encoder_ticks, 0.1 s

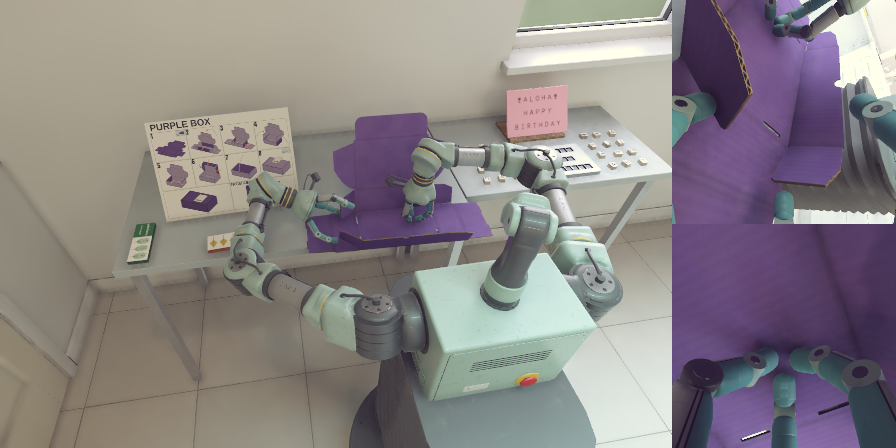R joints 96 16 -90 93 -119 106 -79, 502 -11 818, 4 6 -100, 54 -84 -3, 12, tips 0 -14 147, 12 7 146, -12 7 146. L joints 68 49 -60 72 -79 116 -123, 488 213 859, -31 -87 -38, -13 -36 92, 110, tips 0 62 147, 55 -32 147, -55 -32 146. Torso joints 185. Base. Camera -359 354 1724, 69 -10 -72, -16 -99 -2
3139,2233,1021,3109,689,3249,1150,12,0,-14,147,12,7,146,-12,7,146,2819,2605,1366,2865,1152,3364,654,110,0,62,147,55,-32,147,-55,-32,146,185,0,0,2048

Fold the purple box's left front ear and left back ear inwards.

3126,2236,1016,3112,684,3241,1154,30,0,-14,146,12,7,147,-35,21,153,2714,2643,1470,3031,1225,3098,910,109,0,63,147,52,-30,147,-55,-32,146,185,0,0,2048
